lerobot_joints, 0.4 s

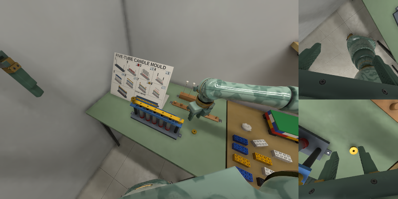R joints 74 70 -85 122 104 -97 77, 377 -318 911, 0 -1 -100, 10 -99 1, 42. L joints 140 60 -106 114 163 -127 99, 384 287 1204, 0 1 -100, 0 -100 -1, 110. Torso joints 344. Base. Camera 141 -17 1379, 66 -14 -74, -21 -98 0
{"right_j1.pos": 73.7, "right_j2.pos": 70.0, "right_j3.pos": -84.7, "right_j4.pos": 122.4, "right_j5.pos": 103.9, "right_j6.pos": -97.4, "right_j7.pos": 77.1, "right_grip.pos": 38, "left_j1.pos": 139.8, "left_j2.pos": 59.9, "left_j3.pos": -105.9, "left_j4.pos": 114.1, "left_j5.pos": 163.3, "left_j6.pos": -127.1, "left_j7.pos": 99.2, "left_grip.pos": 100, "t1.pos": 343.9, "forward.pos": 0.0, "left.pos": 0.0, "turn_left.pos": 0.0}

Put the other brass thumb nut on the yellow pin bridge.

{"right_j1.pos": 64.8, "right_j2.pos": 73.3, "right_j3.pos": -87.2, "right_j4.pos": 123.6, "right_j5.pos": 91.4, "right_j6.pos": -87.1, "right_j7.pos": 73.4, "right_grip.pos": 38, "left_j1.pos": 139.8, "left_j2.pos": 59.8, "left_j3.pos": -105.9, "left_j4.pos": 114.1, "left_j5.pos": 163.3, "left_j6.pos": -127.1, "left_j7.pos": 99.3, "left_grip.pos": 100, "t1.pos": 343.9, "forward.pos": 0.0, "left.pos": 0.0, "turn_left.pos": 0.0}
